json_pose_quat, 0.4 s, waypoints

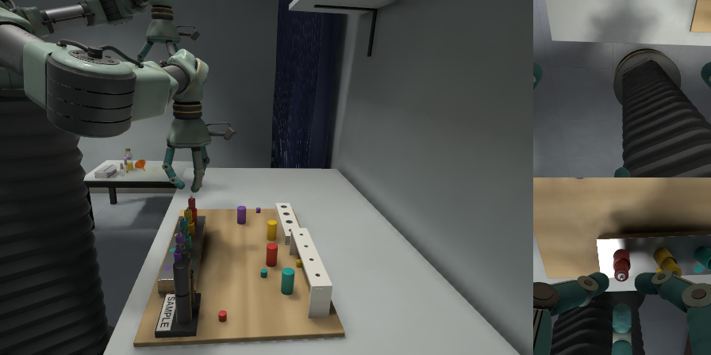R 364 -369 140, 0 0 -100, -90 -44 0, 27, tips 0 -22 147, 19 11 146, -19 11 146. L 453 -25 360, 0 0 -100, 0 -100 0, 142, tips 0 82 147, 71 -41 147, -71 -41 147. Base. Camera 76 -1011 400, 58 74 -33, 79 -61 4
{"right": {"position": [0.364, -0.369, 0.140], "rotation": [0.001, 0.848, -0.530, 0.003], "gripper": 0.027, "thumb": [0.000, -0.022, 0.147], "index": [0.019, 0.011, 0.146], "middle": [-0.019, 0.011, 0.146]}, "left": {"position": [0.453, -0.025, 0.360], "rotation": [0.001, -1.000, -0.001, 0.001], "gripper": 0.142, "thumb": [0.000, 0.082, 0.147], "index": [0.071, -0.041, 0.147], "middle": [-0.071, -0.041, 0.147]}, "base": [0.000, 0.000, 0.000]}

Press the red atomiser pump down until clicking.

{"right": {"position": [0.364, -0.369, 0.139], "rotation": [0.004, 0.848, -0.530, 0.001], "gripper": 0.022, "thumb": [0.000, -0.017, 0.147], "index": [0.016, 0.009, 0.146], "middle": [-0.015, 0.009, 0.146]}, "left": {"position": [0.452, -0.025, 0.361]}}
